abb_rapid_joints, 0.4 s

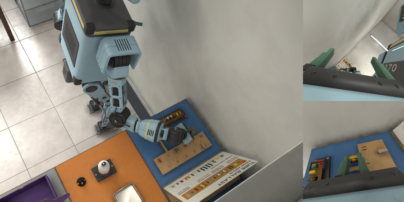R joints -1 29 47 90 -110 68 -54, 358 -621 862, 77 12 -63, 16 -99 1, 24. L joints -23 9 -6 127 -50 54 -73, 253 93 1030, 45 -75 49, -83 -14 54, 110. Torso joints 496. Base. Camera -294 -1039 2464, 28 38 -88, 92 -38 13
T_ROB_R: MoveAbsJ [-0.6,29.1,47.4,90.0,-110.3,68.1,-54.5], vmax, fine, tool0;
T_ROB_R: g_MoveTo 23.8;
T_ROB_L: MoveAbsJ [-22.6,9.0,-5.9,127.4,-50.2,54.3,-73.5], vmax, fine, tool0;
T_ROB_L: g_MoveTo 110.0;
Set_torso [495.6];
Set_base [0.0,0.0,0.0];

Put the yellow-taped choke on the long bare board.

T_ROB_R: MoveAbsJ [-14.4,17.7,55.6,109.0,-107.2,71.2,-53.1], vmax, fine, tool0;
T_ROB_R: g_MoveTo 0.0;
T_ROB_L: MoveAbsJ [-22.6,9.0,-5.8,127.4,-50.2,54.4,-73.5], vmax, fine, tool0;
Set_base [-0.1,0.0,0.0];
